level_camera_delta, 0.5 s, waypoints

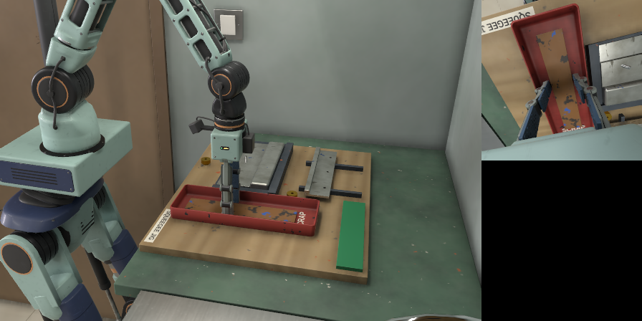R -22 595 1002, 0 100 0, 20 0 98, 53. Base. Camera 644, 0 44 90, 100 0 0

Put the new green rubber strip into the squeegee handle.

R524456490500462500508 B499500500
